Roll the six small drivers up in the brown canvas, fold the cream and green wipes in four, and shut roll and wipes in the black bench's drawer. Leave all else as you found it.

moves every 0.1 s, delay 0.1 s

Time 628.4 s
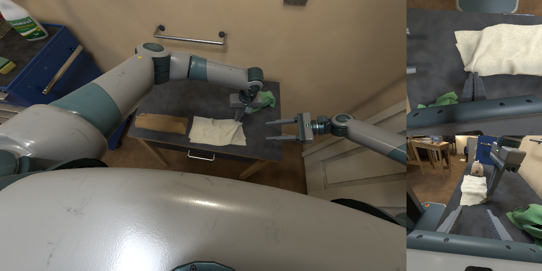C565 R574664330415550514516499599068e658586252 L543671351499600500400499495002e460586349

L494479494498480500500
L494480494498480500500
L493480494498480500500
L493480494499480499500
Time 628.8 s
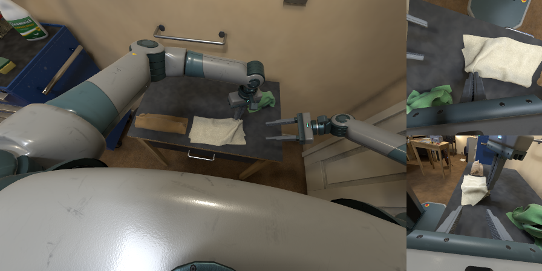C565 R574664330415550514516499599068e658586252 L541665349500600498404499472002e457584350

L493480493499480499500
L492480493499480499500
L492481493498480499500
L492481493498481499500e490495503
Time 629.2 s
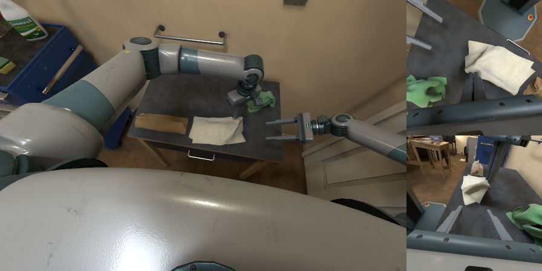C565 R574664330415550514516499599068e658586252 L539658347501600497413500450002e453583351

L492482493498481499500e490494503
L491482493499480499500
L491482492499480498500
L491482492499480498500
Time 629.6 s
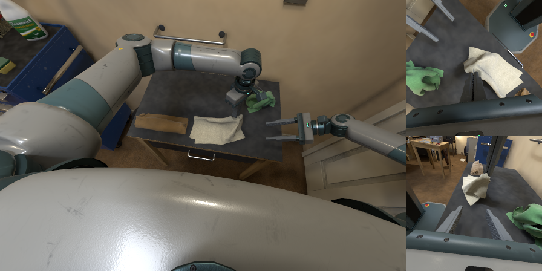C565 R574664330415550514516499599068e658586252 L536651344504600496429500429002e448581352

L491482493498480498500
L491482493498480498500
L491482493498480498500
L490483492499481498500
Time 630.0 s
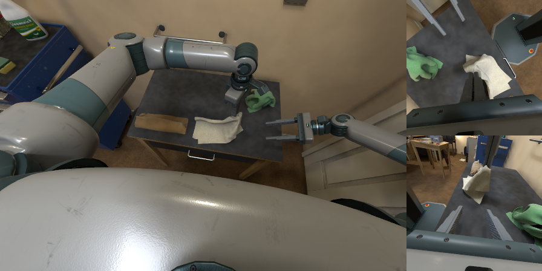C565 R574664330415550514516499599068e658586252 L534646343507600495445500416002e444581352

L491483492499481498500
L490483492499481499500
L490482493498480499500
L491483493498481498500
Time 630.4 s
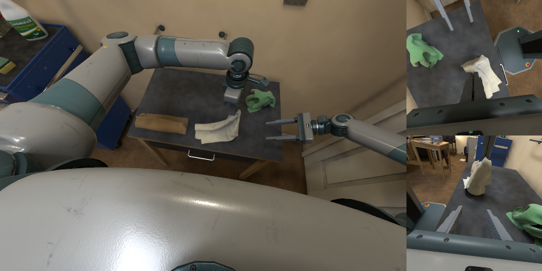C565 R574664330415550514516499599068e658586252 L531641340510599496466500406002e440580352

L492486494499484498500
L494489495499488499500
L496493497
L498496498500496500500
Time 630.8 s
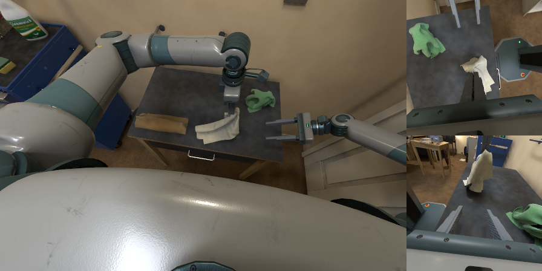C565 R574664330415550514516499599068e658586252 L529636339513599497484499401002e437580352

hold
hold
hold
hold
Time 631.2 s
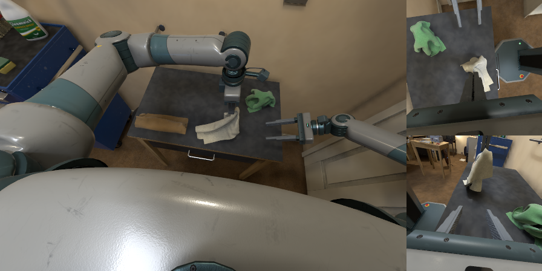C565 R574664330415550514516499599068e658586252 L529636339513599497485499401002e436580352

hold
hold
hold
hold
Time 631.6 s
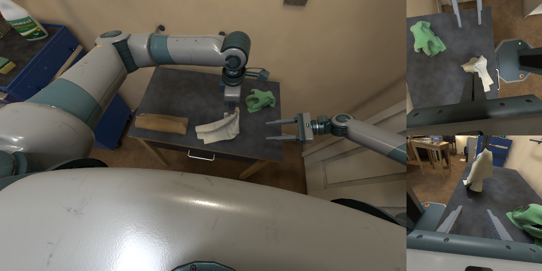C565 R574664330415550514516499599068e658586252 L529636339513599497485499401002e436580352

hold
hold
hold
hold
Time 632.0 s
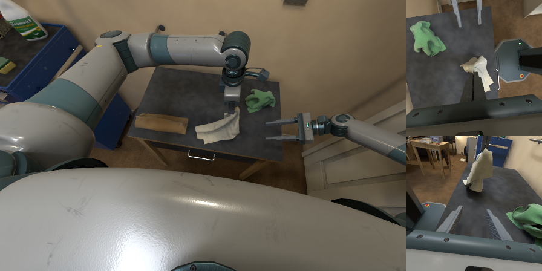C565 R574664330415550514516499599068e658586252 L529636339513599497485499401002e436580352

hold
hold
L498493500500500499500
L497485501499500498500
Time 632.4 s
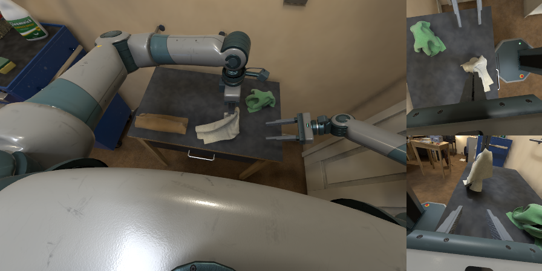C565 R574664330415550514516499599068e658586252 L529636339513599497485499401002e436579352

L495476502499500496500
L495469502499500495500
L494466502499500494500
L494464502499500494500
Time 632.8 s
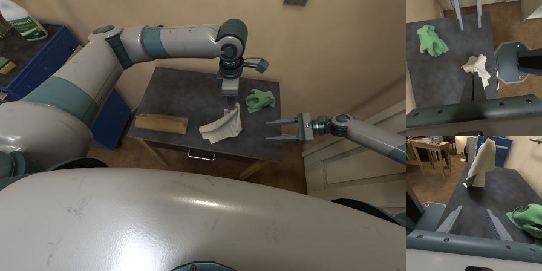C565 R574664330415550514516499599068e658586252 L527627339518598496485499401002e432576353

L494464503499500494500
L494463503499500495500
L494463503499500495500
L494463504499500494500
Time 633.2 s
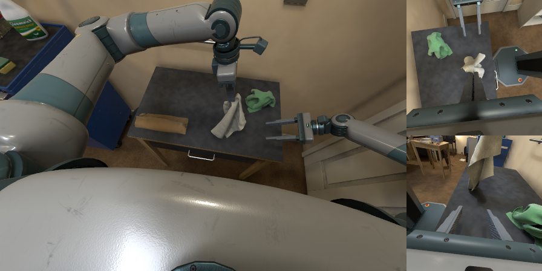C565 R574664330415550514516499599068e658586252 L526614341524597495485499401002e428570354

L495463504499500494500
L496464503499500493500
L496463503499500493500
L497463503499500493500
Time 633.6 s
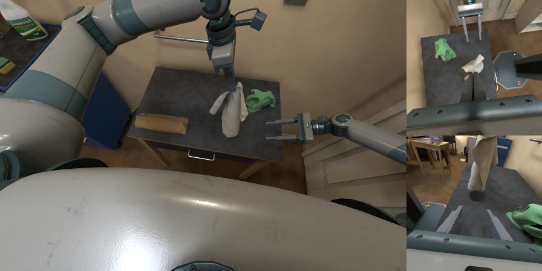C565 R574664330415550514516499599068e658586252 L524602342532595494485499401002e423566354

L498463504499500493500
L498463504499499493500
L498463504499499493500
L498463504499500493500
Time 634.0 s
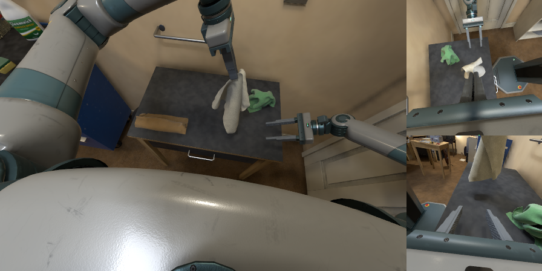C565 R574664330415550514516499599068e658586252 L524591344538592494485499401002e420562354

L499463504499500493500e492486500
L499463504499500492500e491487499
L498469503499500493500
L498475502499500495500
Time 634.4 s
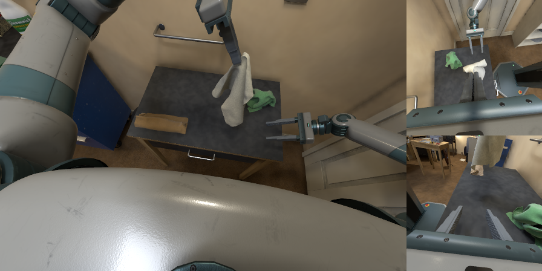C565 R574664330415550514516499599068e658586252 L524579345546589493485499401002e418557354

L498486501
L499493500
hold
hold
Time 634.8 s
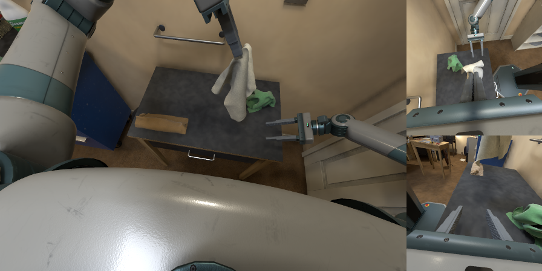C565 R574664330415550514516499599068e658586252 L524575346548587492485499401002e416555354

hold
hold
hold
hold
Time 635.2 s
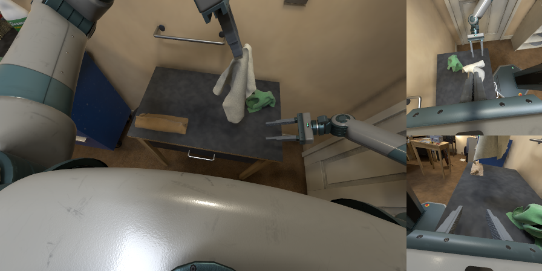C565 R574664330415550514516499599068e658586252 L524575346548587492485499401002e416555354

hold
hold
hold
hold
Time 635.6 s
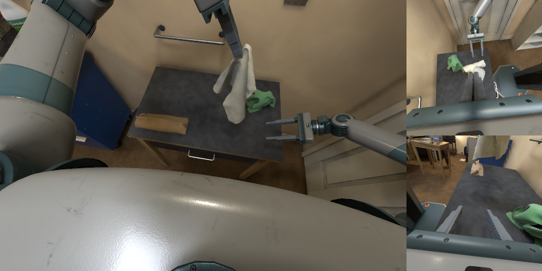C565 R574664330415550514516499599068e658586252 L524575346548587492485499401002e416555354

hold
hold
hold
hold
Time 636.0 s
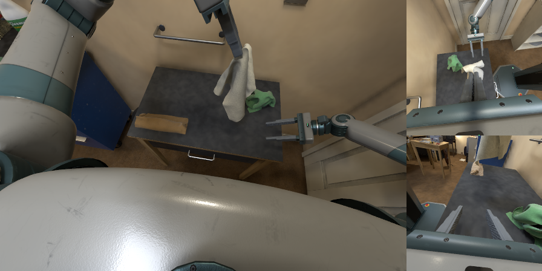C565 R574664330415550514516499599068e658586252 L524575346548587492485499401002e416555354

hold
hold
hold
hold
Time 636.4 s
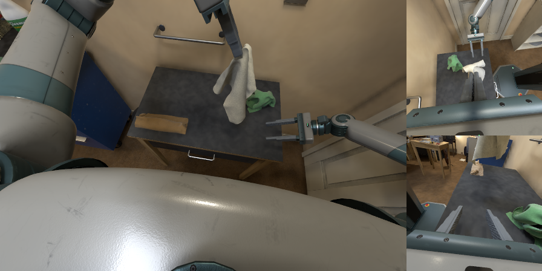C565 R574664330415550514516499599068e658586252 L524575346548587492485499401002e416555354

hold
hold
hold
hold
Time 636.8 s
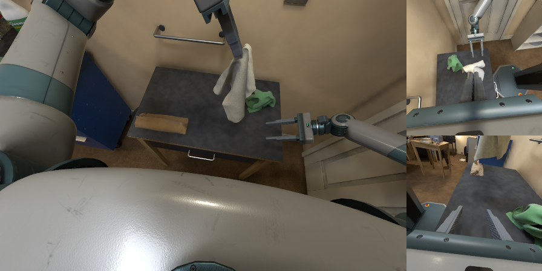C565 R574664330415550514516499599068e658586252 L524575346548587492485499401002e416555354

hold
hold
hold
hold
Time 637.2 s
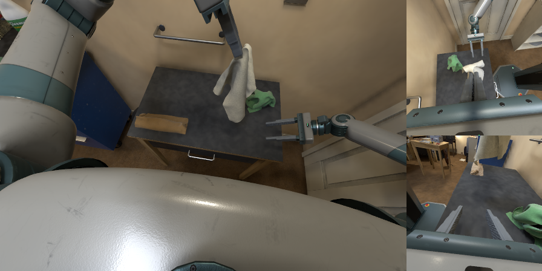C565 R574664330415550514516499599068e658586252 L524575346548587492485499401002e416555354

hold
hold
hold
hold
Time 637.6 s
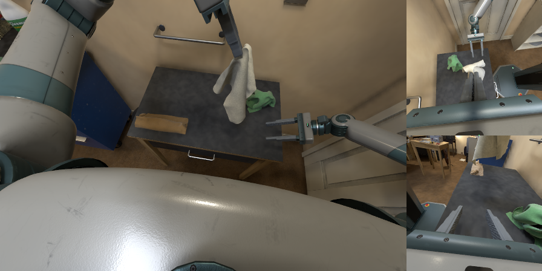C565 R574664330415550514516499599068e658586252 L524575346548587492485499401002e416555354

hold
hold
hold
hold
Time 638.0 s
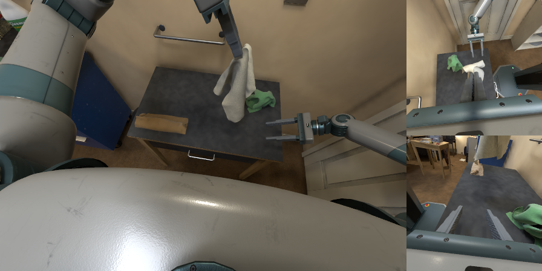C565 R574664330415550514516499599068e658586252 L524575346548587492485499401002e416555354

hold
hold
hold
hold
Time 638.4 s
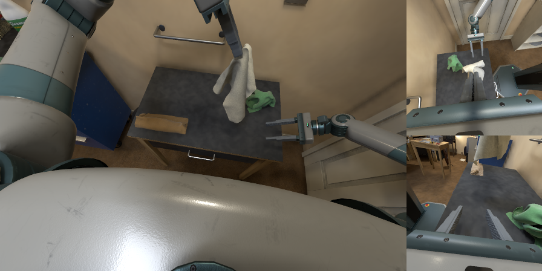C565 R574664330415550514516499599068e658586252 L524575346548587492485499401002e416555354

hold
hold
hold
hold
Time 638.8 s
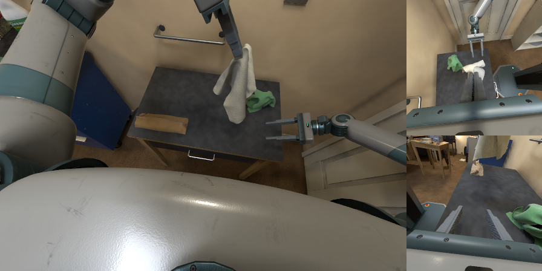C565 R574664330415550514516499599068e658586252 L524575346548587492485499401002e416555354

hold
hold
hold
hold
